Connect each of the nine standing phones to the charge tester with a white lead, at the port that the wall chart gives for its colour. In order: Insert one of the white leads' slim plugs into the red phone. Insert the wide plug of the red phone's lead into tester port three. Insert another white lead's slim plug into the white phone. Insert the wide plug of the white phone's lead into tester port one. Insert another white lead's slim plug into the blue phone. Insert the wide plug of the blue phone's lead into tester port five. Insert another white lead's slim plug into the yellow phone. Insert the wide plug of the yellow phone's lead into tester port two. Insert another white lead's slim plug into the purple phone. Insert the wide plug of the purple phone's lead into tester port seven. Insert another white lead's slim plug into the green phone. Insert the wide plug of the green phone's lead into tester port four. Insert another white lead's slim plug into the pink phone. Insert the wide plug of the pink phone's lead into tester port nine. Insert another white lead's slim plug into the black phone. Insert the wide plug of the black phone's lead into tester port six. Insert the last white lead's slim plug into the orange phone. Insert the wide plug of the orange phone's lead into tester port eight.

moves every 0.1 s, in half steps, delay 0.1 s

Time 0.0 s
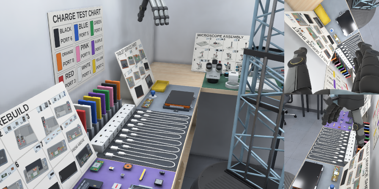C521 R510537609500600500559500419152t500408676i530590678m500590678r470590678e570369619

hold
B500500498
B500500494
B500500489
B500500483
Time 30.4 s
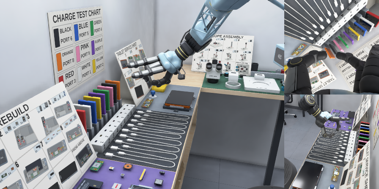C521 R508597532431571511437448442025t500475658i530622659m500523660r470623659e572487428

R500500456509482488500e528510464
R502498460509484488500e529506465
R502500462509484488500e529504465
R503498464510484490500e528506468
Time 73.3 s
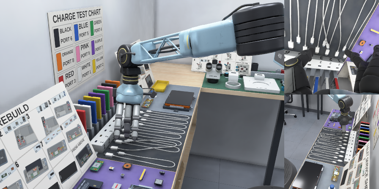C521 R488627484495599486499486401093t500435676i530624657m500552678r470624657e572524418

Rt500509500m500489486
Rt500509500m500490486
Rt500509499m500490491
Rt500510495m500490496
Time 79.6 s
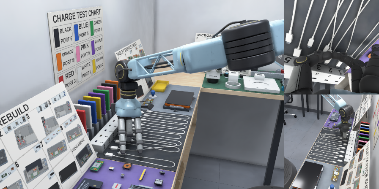C521 R487642485498599484519484403000t500489657i530620661m500507660r470621661e569535423

Ri500492506r500492506
Ri500492506r500492506
Ri500492505r500492505
R500498500i500492505r500492505
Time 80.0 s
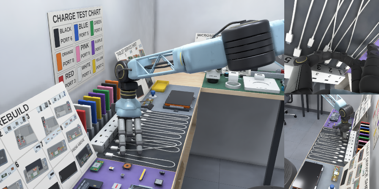C521 R487642485498599484519484403000t500489657i530611668m500507660r470612668e569535423

R500496500i500492505r500495503
R500490500i500492505r500494503
R500482500m500492496r500495503
R500476500i500496502r500495503
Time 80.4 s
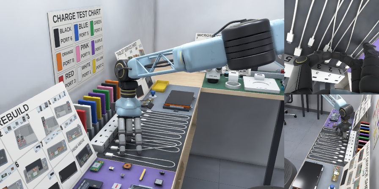C521 R487640485498599484519484403000t500488657i530602674m500507660r470603672e569534423

R500472500i500499500r500495502
R500478500r500498501
R501490502i500498500r500498500
Ri500497501r500497501
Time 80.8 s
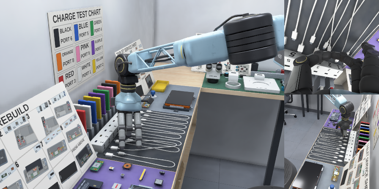C521 R487636485497599484519484403000t500488657i530599675m500507660r470599675e569531422

R500500500t500501500i500495502m500497499
Rt500500499i500503499m500498499r500503498
Ri500508496r500508496
Rt500500499i500511494r500510495
Ri500509495r500509495
Ri500506496r500506496
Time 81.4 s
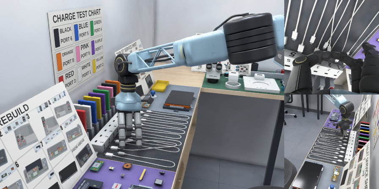C521 R487636485498599484519484403000t500487657i530603672m500507660r470603672e569531422

Rt500500499i500505497m500500499r500505497
R500502500t500495500i500509494m500506500r500509494
R500504500t500491500i500513491m500513500r500512491
R500506500t500490501i500513490m500514501r500513490
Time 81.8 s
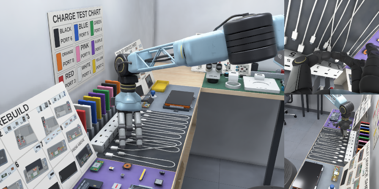C521 R487636485498599484519484403000t500486657i530611668m500508660r470611668e569531422

R501506502i500510492r500510492
R501504502m500505500
R500502500
R500502500t500500501m500500499
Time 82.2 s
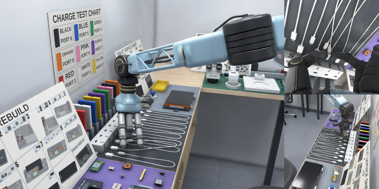C521 R487637485498599484519484403021t500477658i530625657m500521661r470624658e569531422

Rt500501500
Rt500501500
hold
hold
R498512504496494498500
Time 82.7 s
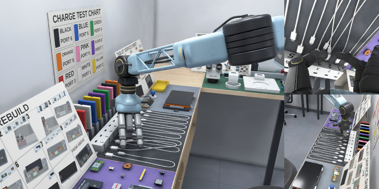C521 R487637485498599484519484403021t500477658i530625657m500521660r470624657e569531422

R494524506492490498500
R494526506
R498518501e499514503
R502510499e502514499
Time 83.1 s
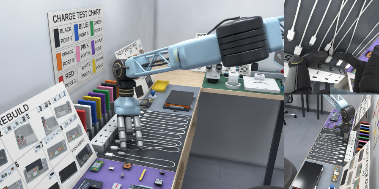C521 R486641486500598480523481405021t500477658i530625657m500521660r470624657e566533426

R502510499
hold
Rt500499501
hold
